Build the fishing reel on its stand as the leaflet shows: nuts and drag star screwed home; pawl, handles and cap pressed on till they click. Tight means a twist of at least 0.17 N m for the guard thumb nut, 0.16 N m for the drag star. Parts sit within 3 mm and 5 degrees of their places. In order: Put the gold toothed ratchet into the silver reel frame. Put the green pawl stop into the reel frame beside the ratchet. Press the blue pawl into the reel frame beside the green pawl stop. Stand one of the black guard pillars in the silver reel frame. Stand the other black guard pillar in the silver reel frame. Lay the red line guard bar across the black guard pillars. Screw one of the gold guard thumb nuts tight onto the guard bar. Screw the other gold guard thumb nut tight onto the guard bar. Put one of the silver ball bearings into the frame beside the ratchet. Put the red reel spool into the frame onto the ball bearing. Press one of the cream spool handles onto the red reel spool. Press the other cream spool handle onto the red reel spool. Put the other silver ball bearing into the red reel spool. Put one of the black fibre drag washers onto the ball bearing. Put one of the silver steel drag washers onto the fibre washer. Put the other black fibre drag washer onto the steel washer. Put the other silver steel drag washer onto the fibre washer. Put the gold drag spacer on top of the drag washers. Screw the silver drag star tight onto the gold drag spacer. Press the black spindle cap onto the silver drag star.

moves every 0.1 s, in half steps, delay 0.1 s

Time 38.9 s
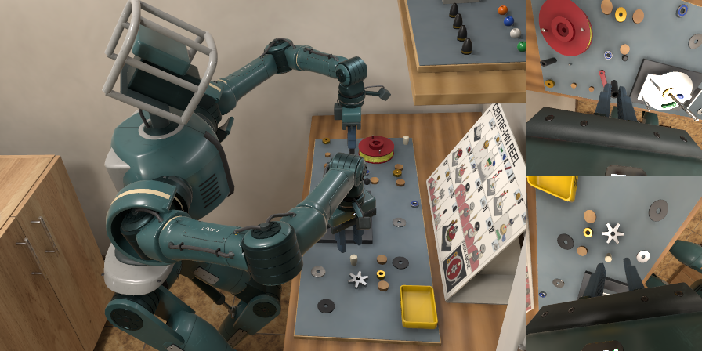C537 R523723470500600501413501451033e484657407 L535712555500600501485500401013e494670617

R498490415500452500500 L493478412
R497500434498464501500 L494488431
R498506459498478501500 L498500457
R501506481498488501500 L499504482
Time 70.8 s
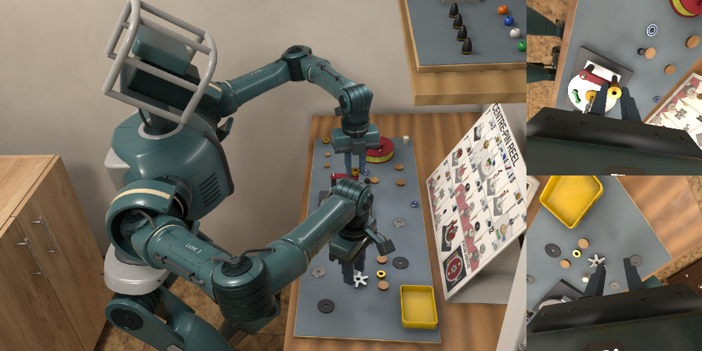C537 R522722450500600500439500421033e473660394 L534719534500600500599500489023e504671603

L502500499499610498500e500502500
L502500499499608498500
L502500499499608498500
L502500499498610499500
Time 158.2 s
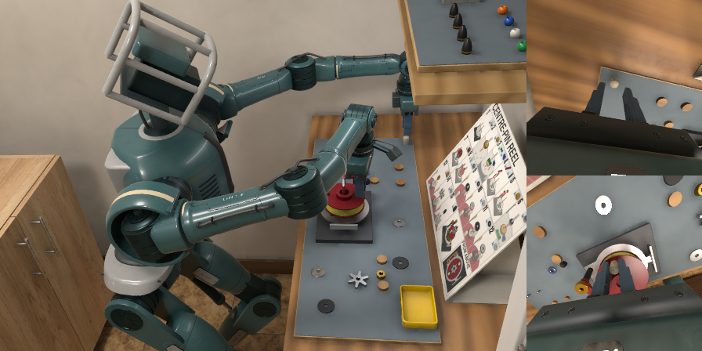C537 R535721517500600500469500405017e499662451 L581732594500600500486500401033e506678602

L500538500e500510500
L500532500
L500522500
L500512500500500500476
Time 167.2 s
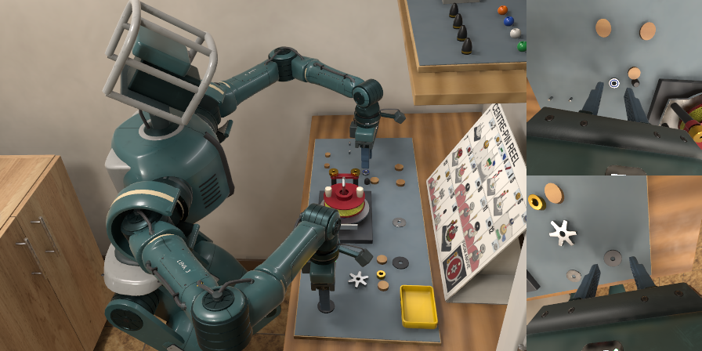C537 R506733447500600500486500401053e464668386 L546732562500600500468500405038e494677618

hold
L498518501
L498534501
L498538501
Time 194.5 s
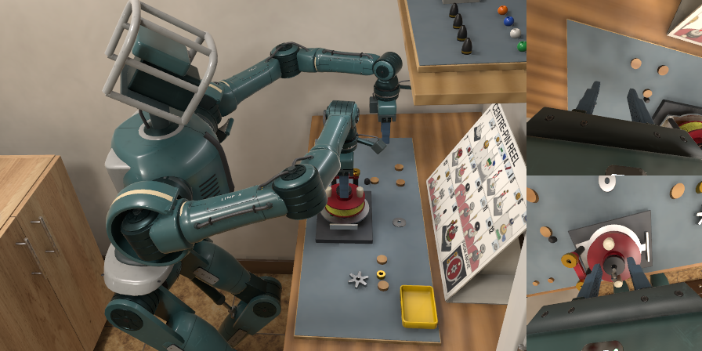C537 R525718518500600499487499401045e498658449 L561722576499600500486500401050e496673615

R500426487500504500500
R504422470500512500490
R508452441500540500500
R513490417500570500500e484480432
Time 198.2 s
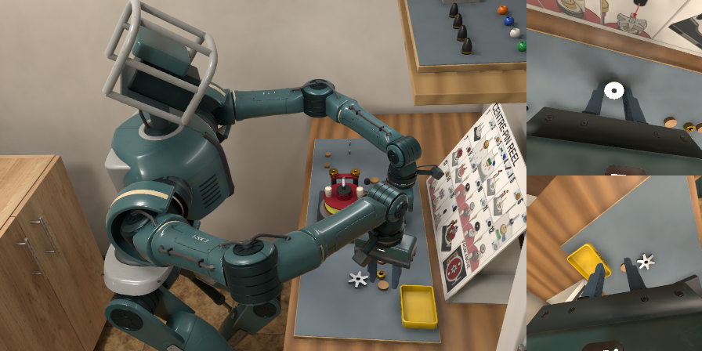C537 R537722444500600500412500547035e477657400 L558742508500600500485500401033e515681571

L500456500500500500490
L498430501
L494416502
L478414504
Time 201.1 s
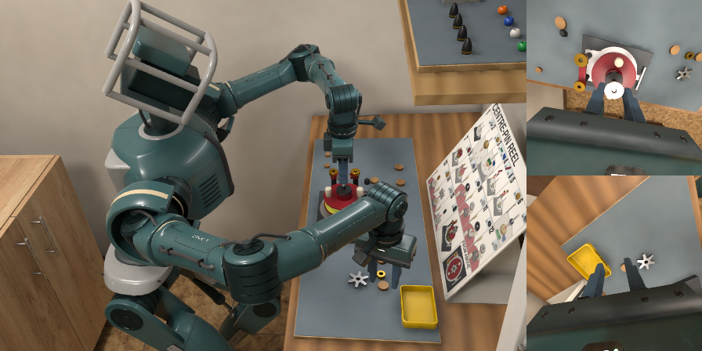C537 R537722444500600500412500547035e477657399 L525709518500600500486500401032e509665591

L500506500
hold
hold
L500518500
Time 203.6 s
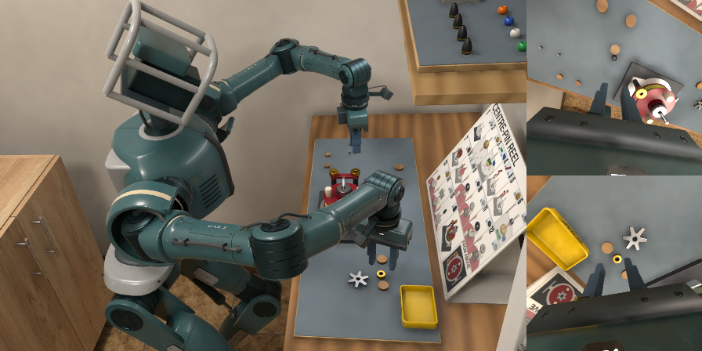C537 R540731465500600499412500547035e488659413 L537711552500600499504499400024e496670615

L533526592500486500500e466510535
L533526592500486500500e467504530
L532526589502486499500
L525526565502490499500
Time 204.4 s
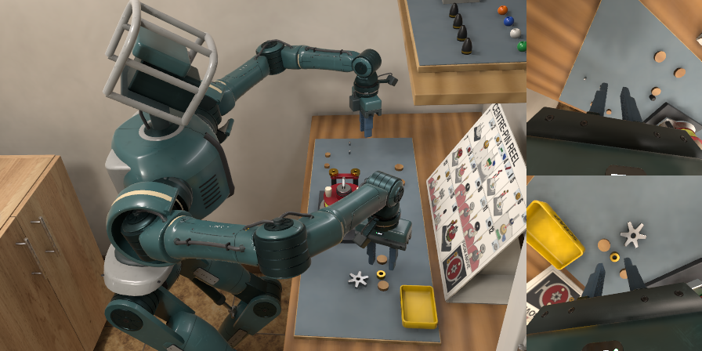C537 R540733466500600499412500547035e489660414 L549722584499600500520500402024e486674625

hold
hold
R500518500
R499536502
R498540501
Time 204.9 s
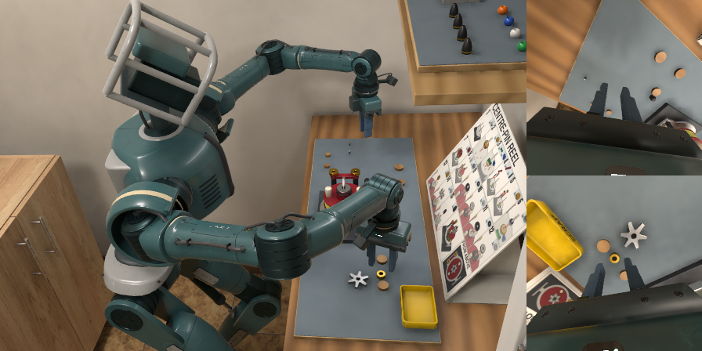C537 R540735466500600499412500547035e489661414 L549722583500600500520500402024e486674625

R500534500
R500522500500498500500
R500510500500498500475
R500504500
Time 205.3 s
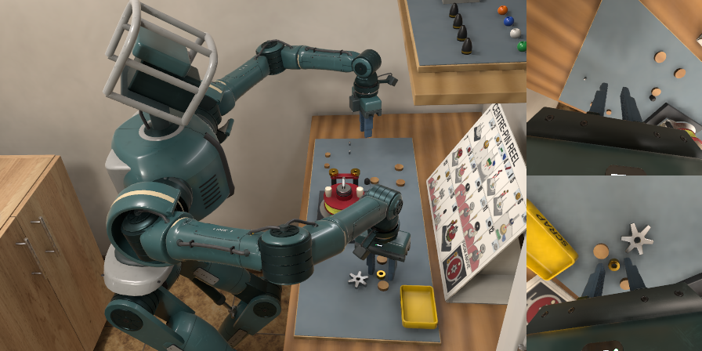C537 R539742466500600499411500546035e490665415 L549722583500600500520500402024e486674625

hold
R500500500500502500500
hold
hold
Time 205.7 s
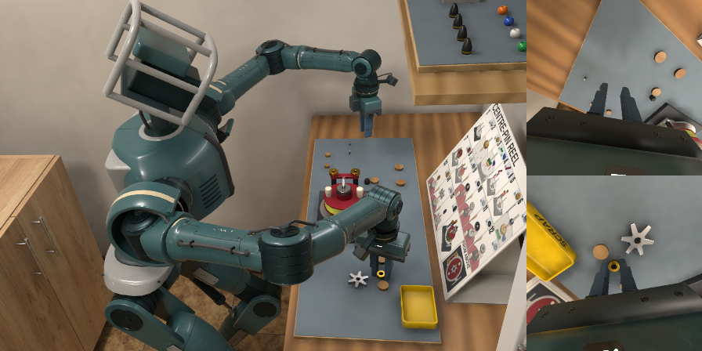C537 R539742466500600499412500547019e490665415 L549722583500600500520500402024e486674625

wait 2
R500484500
R501468502
R496458509
R494454523
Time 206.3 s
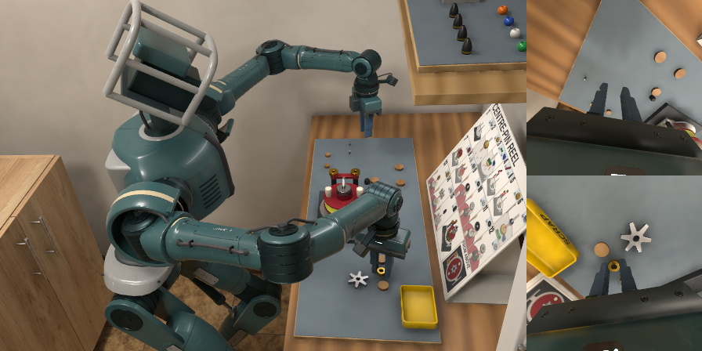C537 R539737467500600499412500547019e490662414 L549722583500600500520500402024e486674625

R487450550
R480448573
R477448584e513464550
R475448586
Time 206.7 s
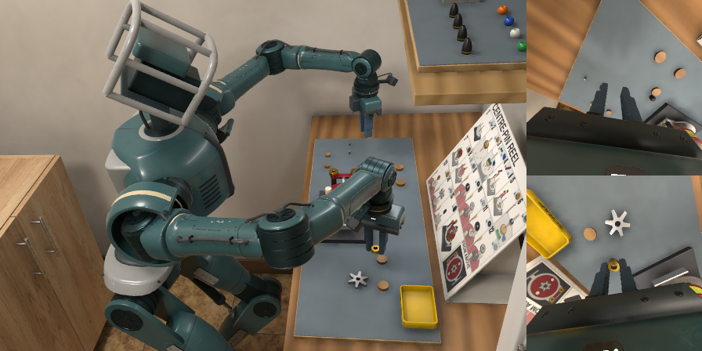C537 R536726479500600499412500547019e492656422 L549722583499600500520500402024e486674625

R475448586
R477450584
R477448586
R477448586
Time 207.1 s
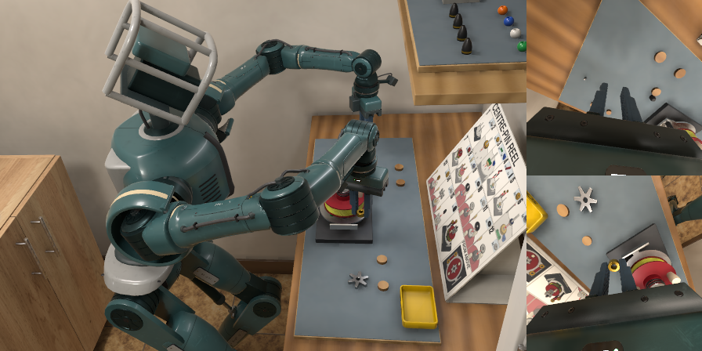C537 R531715498500600499412500547019e494650436 L549722583499600500520500402024e486674625

R477450584
R479456577
R484482559
R491510534
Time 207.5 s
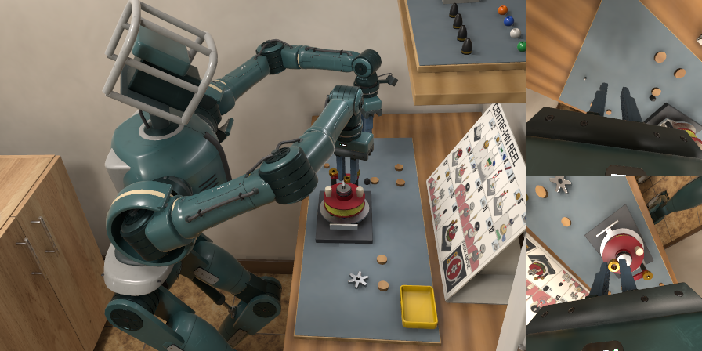C537 R526704515500600499412500547019e494646449 L549722583499600500520500402024e486674625

R498514513
hold
R500500500
hold
hold
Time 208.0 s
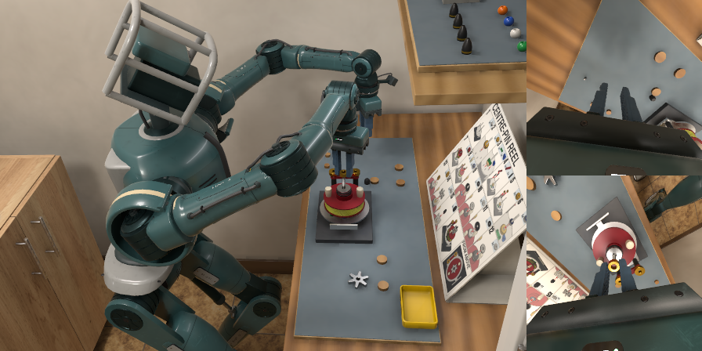C537 R525707518500600499412500547019e494647451 L549722583499600500520500402024e486674625

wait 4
R500504500
R500508500
R500510500
R500510500
R500512500
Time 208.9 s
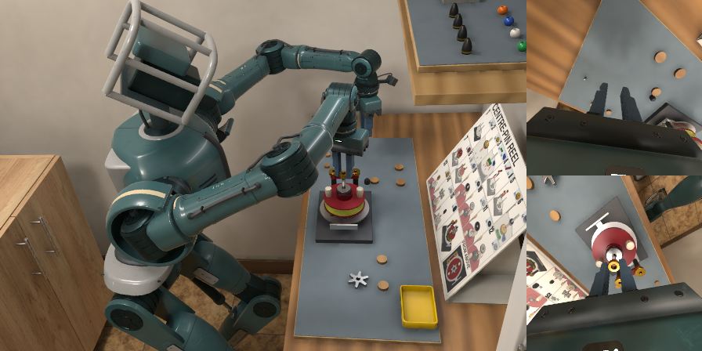C537 R525708518500600499412500547019e494648451 L549722583499600500520500402024e486674625

R500512500
R500510500
hold
hold
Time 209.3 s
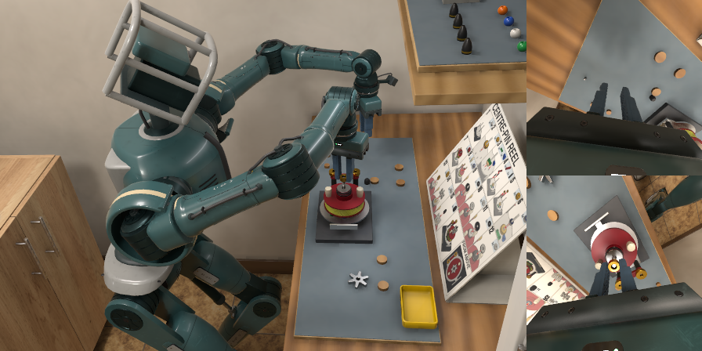C537 R525710518500600499412500547019e495649451 L549722583499600500520500402024e486674625

R500500500
hold
R500506500
R500520500
R500530500
R500526500
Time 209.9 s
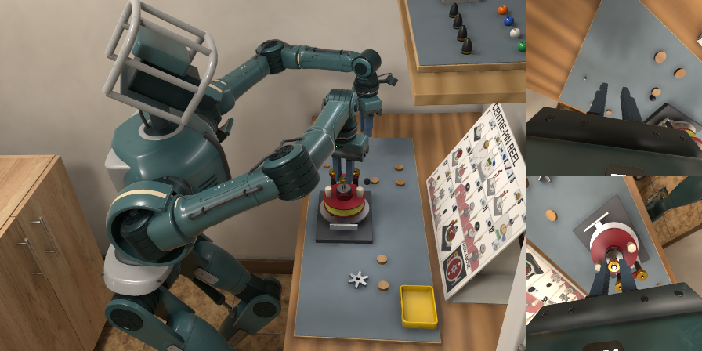C537 R525713518500600499412500547019e495650450 L549722583500600500520500402024e486674625

R500518500500500500514
R500510500500500500509
hold
hold
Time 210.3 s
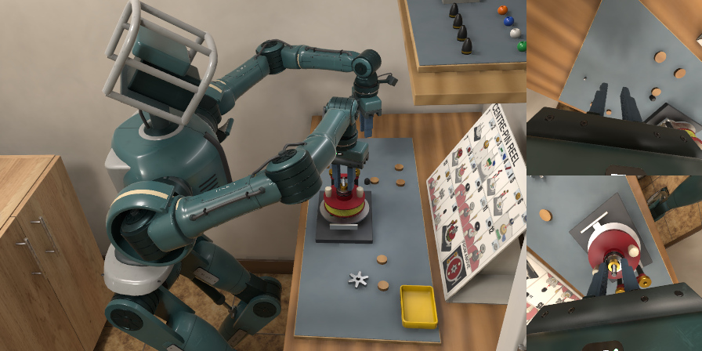C537 R525717518500600499412500547028e496652451 L549722583499600500520500402024e486674625

hold
hold
R500484500e494486500
R499468498
R500458494
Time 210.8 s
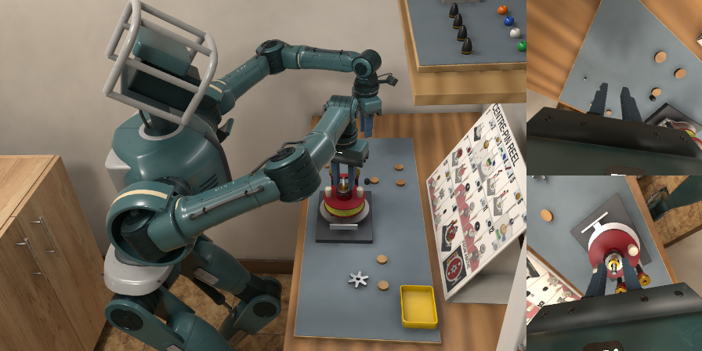C537 R525713518500600499412500547028e495649451 L549722583499600500520500402024e486674625

R500456485500494500536
R502474464500466500500
R502496441500438500500
R502516422500422500500
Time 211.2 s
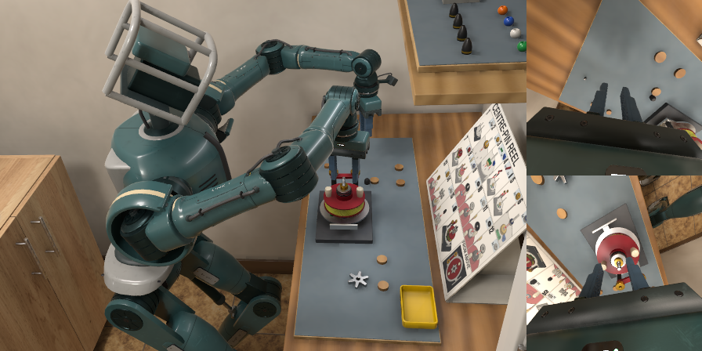C537 R526708512500600499405500531046e494647447 L549722584500600500520500402024e486674625

R501526416500418500500
R502532414500418500500
R501534412498418501500e486526423
R502532414498418501500e481524428
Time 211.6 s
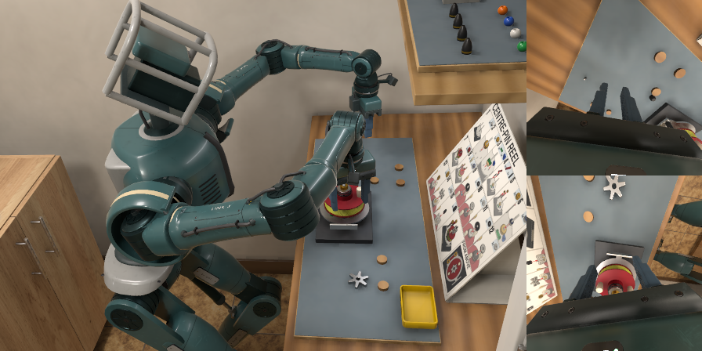C537 R526713494500600500405500469064e493653429 L549722583500600500520500402024e486674625

R502532414498416501500e477528430
R502532414498418501500e473532431
R502532414500418500500e471530436
R500540423500424500500e471530444
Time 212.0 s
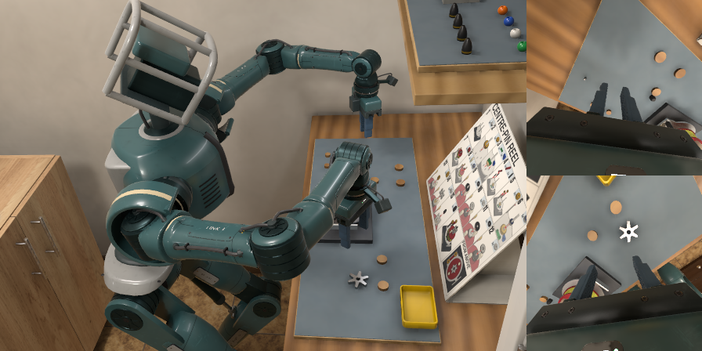C537 R526722472500600500448500415064e486661409 L549722583499600500520500402024e486674625

R502546435498436501500
R501548462498462501500
R500544485
R501526496
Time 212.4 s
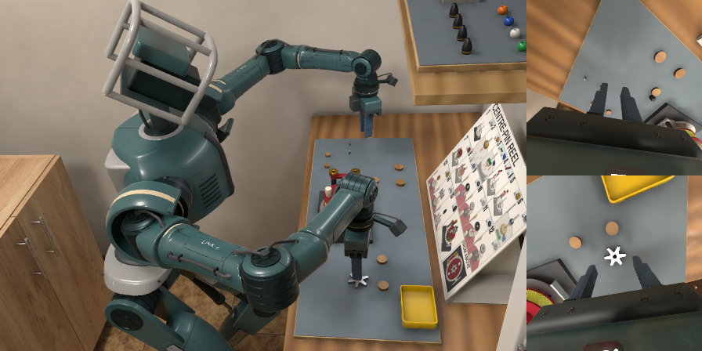C537 R526731463500600500476500403064e483666403 L549722583499600500520500402024e486674625

R500508500500500500500
hold
hold
hold
R499516502500508500500
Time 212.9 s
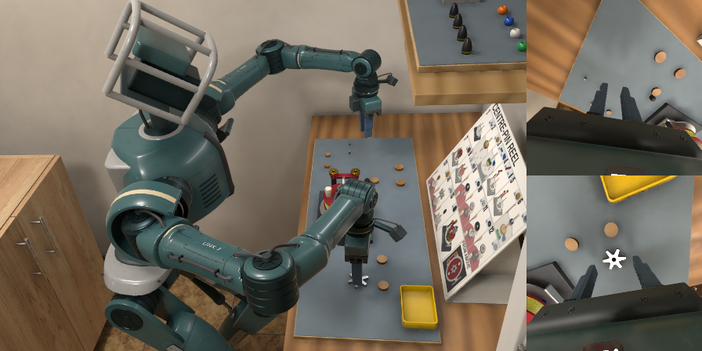C537 R526733463500600500476500403064e483667403 L549722583500600500520500402024e486674625

R499534502500514500500
R498540501500510500500
R498534501
R500520500
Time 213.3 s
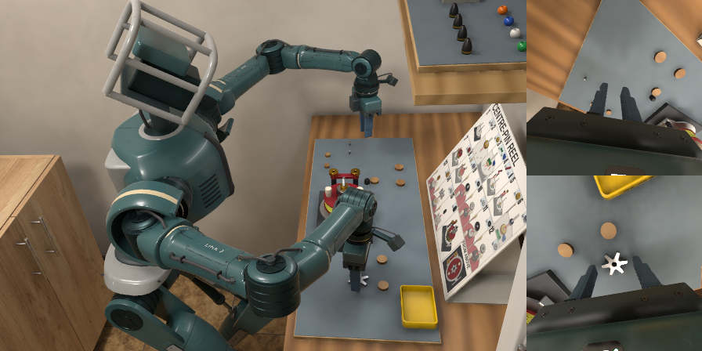C537 R526740463500600500470500405064e484670403 L549722583499600500520500402024e486674625

R500510500500498500475
hold
R500500500500502500500
hold
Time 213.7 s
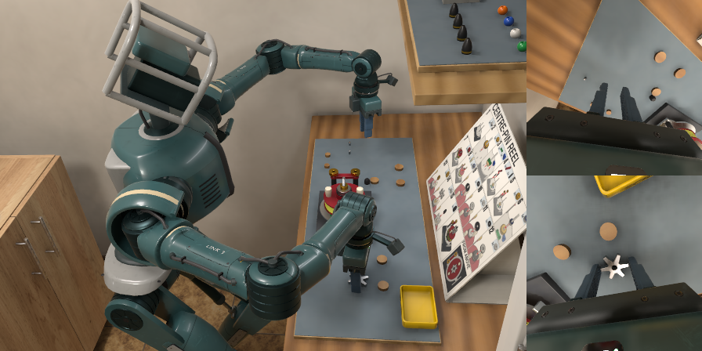C537 R526742463500600500470500404048e484672403 L549722583500600500520500402024e486674625

hold
R500476500
R501450502
R498426509
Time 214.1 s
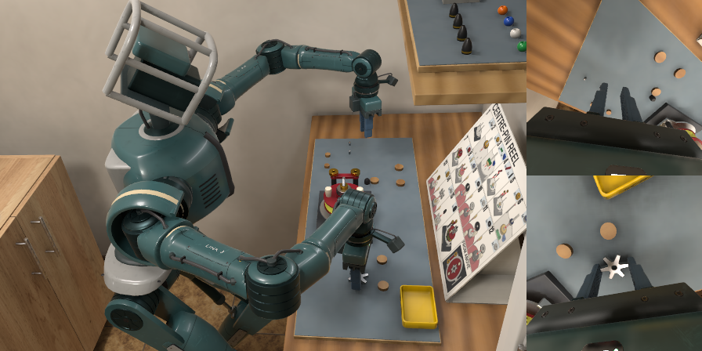C537 R526736464500600500469500405047e484669403 L549722583499600500520500402024e486674625

R498416521500494500500e502454514
R499422546500472500500
R499436569498448501500
R498450586498438501500
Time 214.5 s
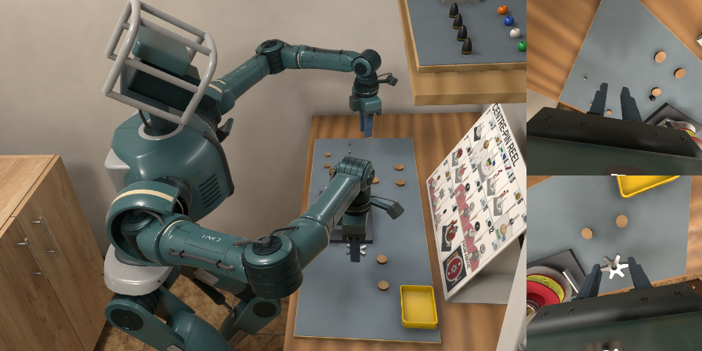C537 R526720473500600499490499400047e487661410 L549722583500600500520500402024e486674625

R498460592500440500500
R498464592500440500500
R500464592500440500500
R498464592500442500500
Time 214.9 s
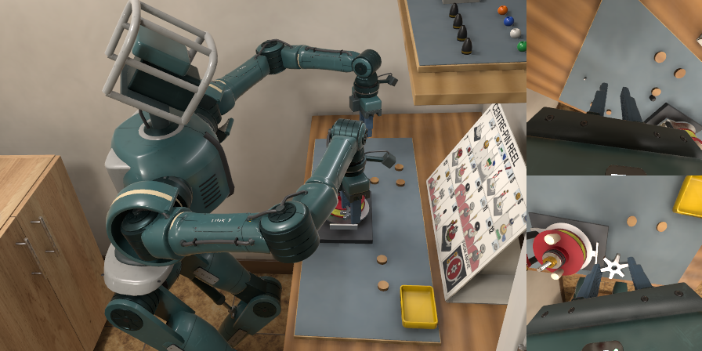C537 R526711494500600499536499407047e494658426 L549722583499600500520500402024e486674625

R498466592502442499500
R498466592502440499500e512484584
R498470586500444500500
R497494561500460500500
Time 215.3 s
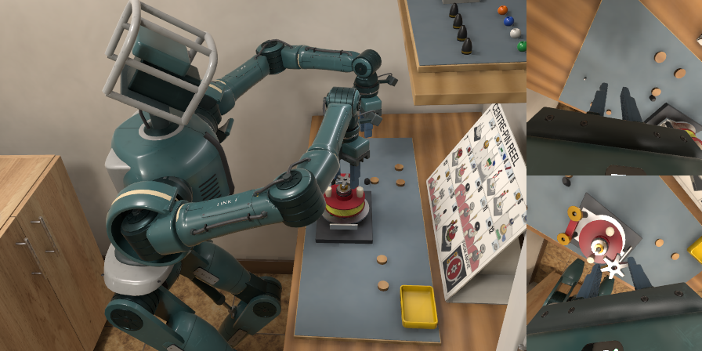C537 R525704514500600499573500432047e497655445 L549722583499600500520500402024e486674625

R499518534502480499500
R501518512502492499500
hold
hold
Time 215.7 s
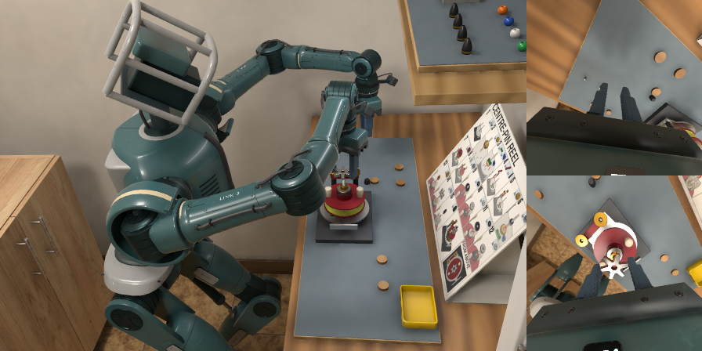C537 R525706518500600500579500439047e497657449 L549722583500600500520500402024e486674625

hold
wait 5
R502502499
R501508498
R503510497
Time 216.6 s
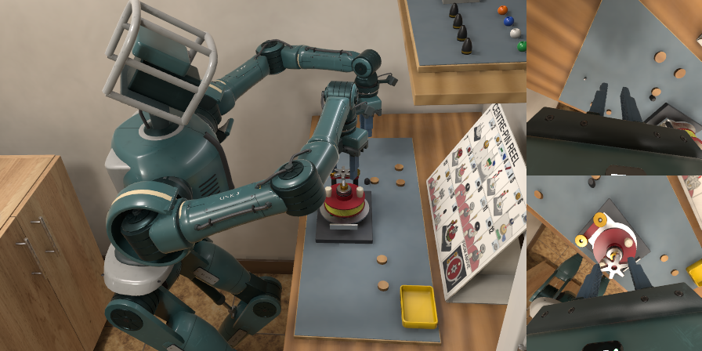C537 R525707518500600500579500439047e498657448 L549722583499600500520500402024e486674625

R502510499
R500512500
R500512500
R500512500
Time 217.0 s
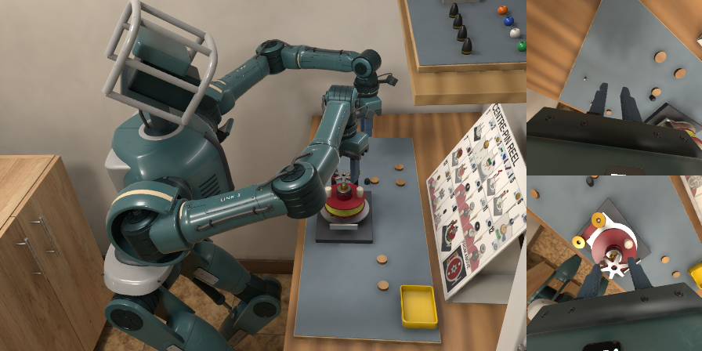C537 R525709518500600500579500439047e498659448 L549722583500600500520500402024e486674625

R499512498
R499512498
R501510498
R502510499
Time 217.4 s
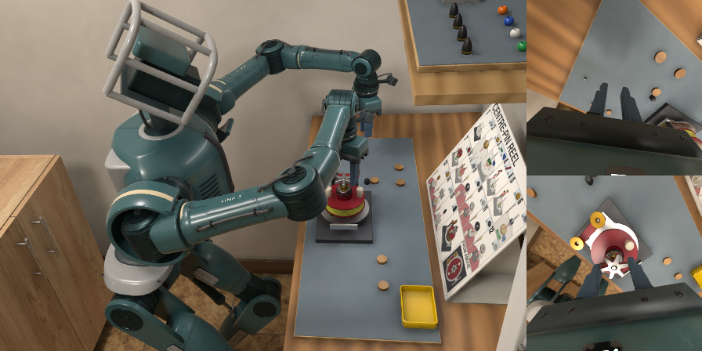C537 R525712518500600500579500439047e498660448 L549722583500600500520500402024e486674625

hold
R501502498
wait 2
R501504498498548501500
R501504498498598501500
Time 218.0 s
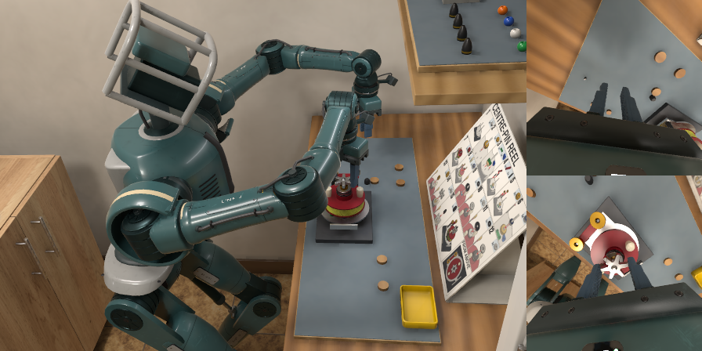C537 R525712518500600500579500439047e498660448 L549722583500600500520500402024e486674625

R501504498500614500500
R501504498500614500500
R501504498498616501500e494480502
R501504498500616500500
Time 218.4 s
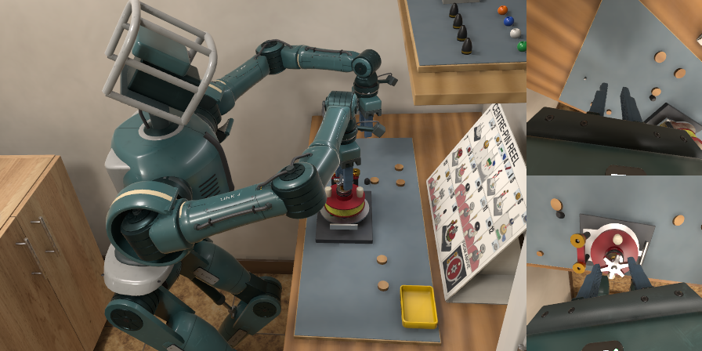C537 R525712518500600500513500401047e498658448 L549722583500600500520500402024e486674625

R501504498500616500500
R501504498500616500500
R499504498500616500500
R499504498500616500500e491476505
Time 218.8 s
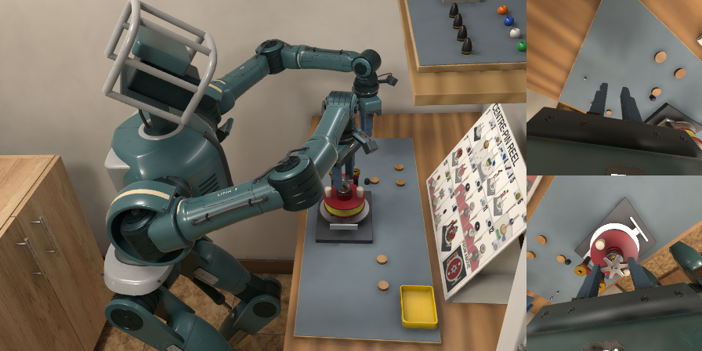C537 R525712518500600500424500434047e496653449 L549722583500600500520500402024e486674625

R499504498500614500500
R502504499500614500500
R502504499500616500500
R502504499500616500500
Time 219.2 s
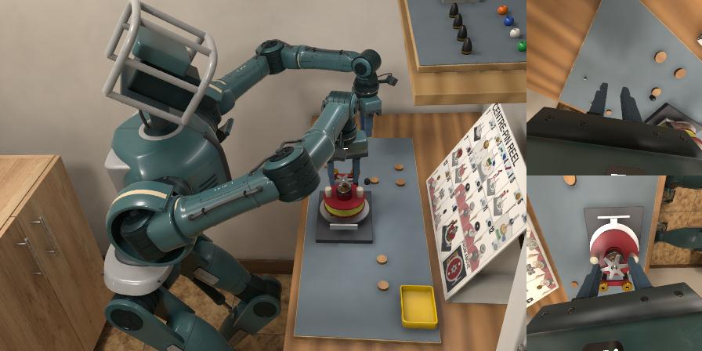C537 R525713518500600499400500504047e495649450 L549722583500600500520500402024e486674625

R502504499500616500500e488474508
R502504499500616500500
R502504499500614500500
R502504499502614499500
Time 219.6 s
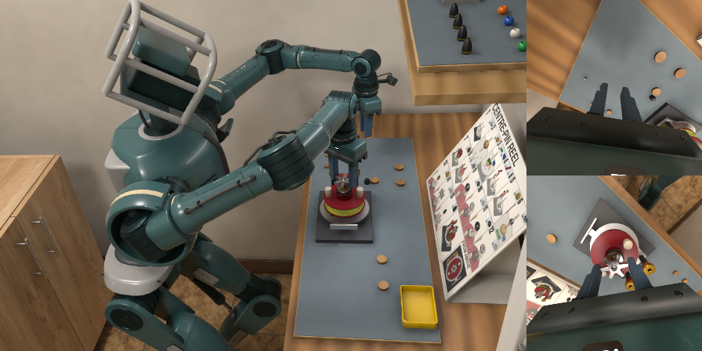C537 R525713518500600499448501585047e492643453 L549722583500600500520500402024e486674625

R502504499502616499500
R502504499500616500500
R502504499500616500500e483472520
R502504499500616500500
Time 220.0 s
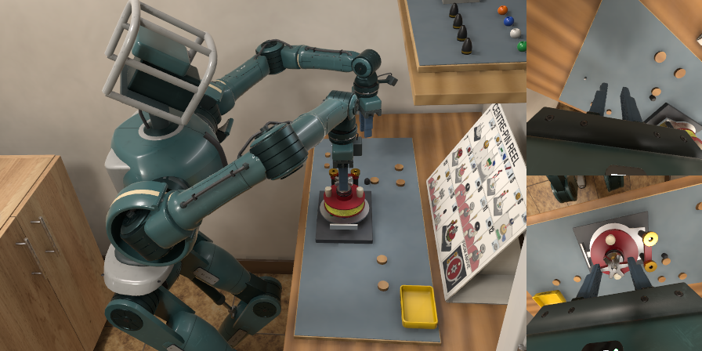C537 R525713518500600499521501598047e490639455 L549722583500600500520500402024e486674625

R502504499500616500500
R504504499500616500500
R504504499500614500500e487486514
R503504497499608498500
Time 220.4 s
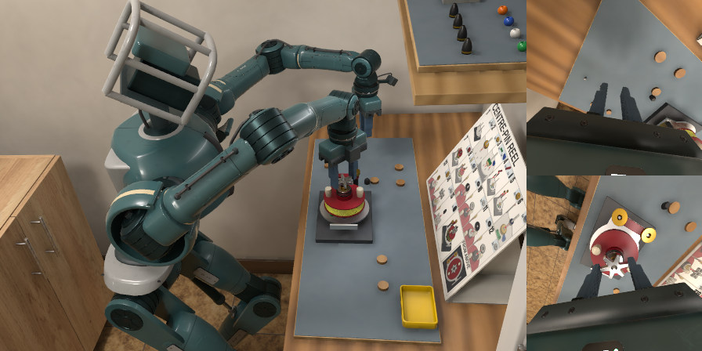C537 R525713518499600500589501546047e486633459 L549722583500600500520500402024e486674625

R503504497499574498500
R501504498500534500514
R501504498500514500511
hold
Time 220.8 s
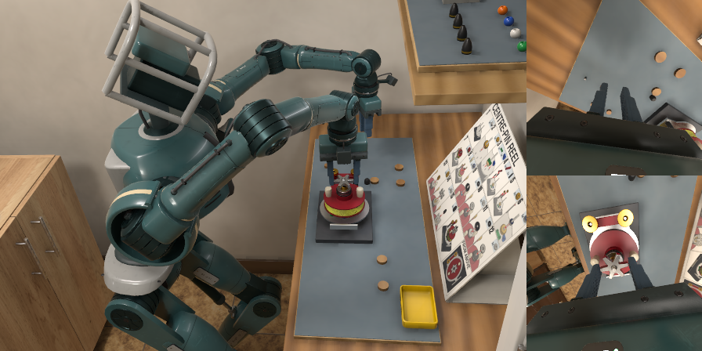C537 R525713517499600500600501492058e484631461 L549722583499600500520500402024e486674625

hold
hold
hold
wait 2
R501500502499452498500
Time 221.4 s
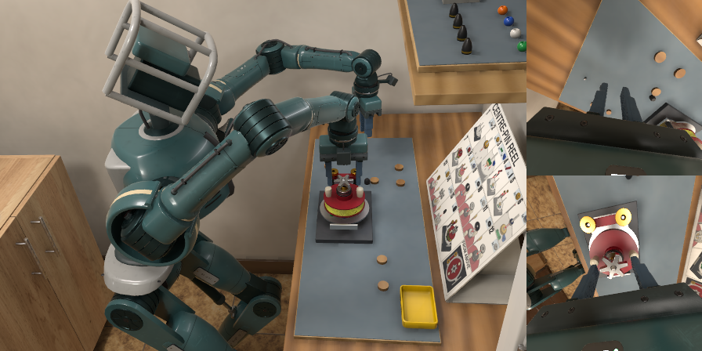C537 R525713518499600500600501491058e484631461 L549722583500600500520500402024e486674625

R500500500499402498500
R501500498500388500500
R502500499500386500500
R501500502500384500500
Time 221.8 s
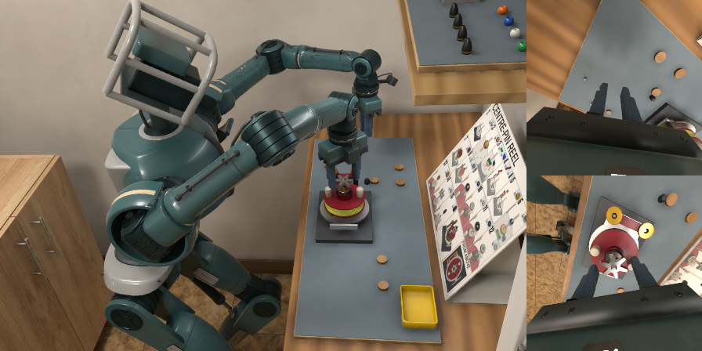C537 R525713518500600500576500565058e488636456 L549722583500600500520500402024e486674625

R500500500498384501500
R500500500498386501500
R500500500500386500500
R500502500500386500500
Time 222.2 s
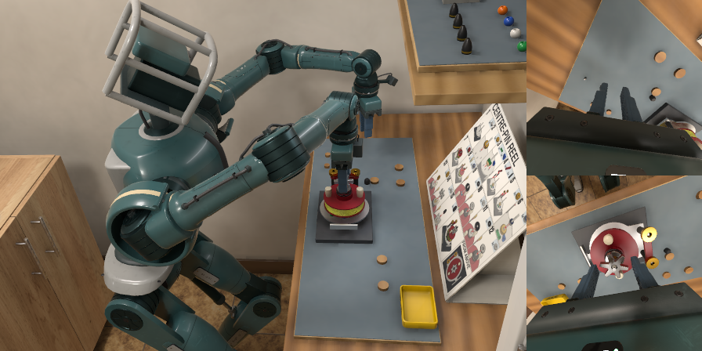C537 R525713518500600499498501600058e492643453 L549722583500600500520500402024e486674625

R500502500500386500500
R500500500500386500500
R500500500500384500500e508518491
R498500501500384500500
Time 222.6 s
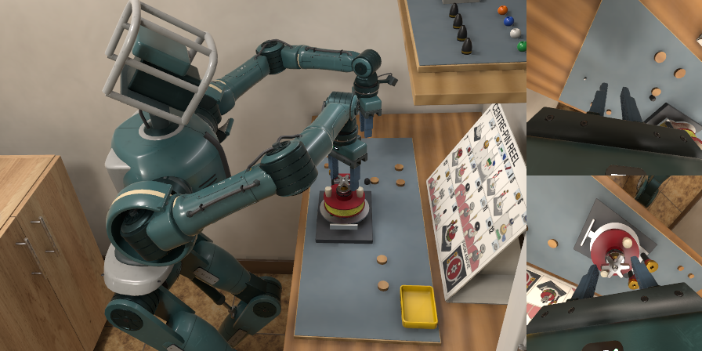C537 R525713518500600500430500571058e494647451 L549722583499600500520500402024e486674625

R498500501500384500500
R500500500500386500500
R502500499500386500500
R502500499500386500500
